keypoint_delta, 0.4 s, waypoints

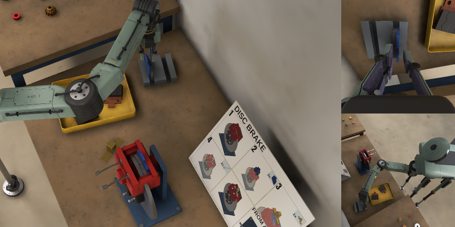R -51 1604 1178, 0 100 0, -98 0 -22, 20. Base. Camera 1722, 2 86 51, 100 -2 0

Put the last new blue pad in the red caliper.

R501516500500499500499499500 B500500500
